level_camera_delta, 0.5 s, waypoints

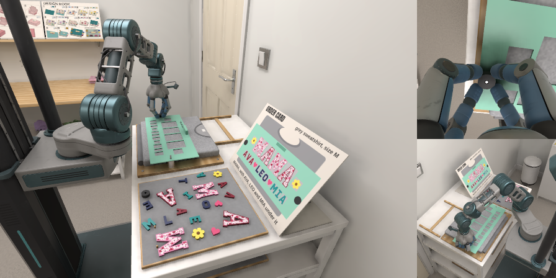R -244 438 1041, 0 100 0, -35 0 -94, 24, tips 0 -21 157, 22 0 158, 0 22 158, -22 0 158. Base. Camera 507, 1 49 87, 100 -2 0

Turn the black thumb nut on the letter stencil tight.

R500500500500585500481t500510495i482500491m500482491r518500490 B500500500
